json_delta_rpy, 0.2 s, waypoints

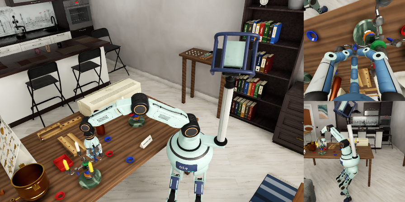R 206 -584 192, 0 0 -100, 27 -96 0, 13, tips 0 -13 146, 14 8 146, -13 7 146. Base. Camera 1118 116 1230, -82 -25 -52, -26 96 -6

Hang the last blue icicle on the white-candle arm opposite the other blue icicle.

{"arm": {"position": {"x": -0.1, "y": 1.3, "z": -22.3}, "grip": 0.00, "thumb": {"thumb_x": 2.0, "thumb_y": 11.0, "thumb_z": -6.0}, "index": {"index_x": -16.3, "index_y": -10.0, "index_z": -9.2}, "middle": {"middle_x": 15.2, "middle_y": -7.1, "middle_z": -8.0}}}
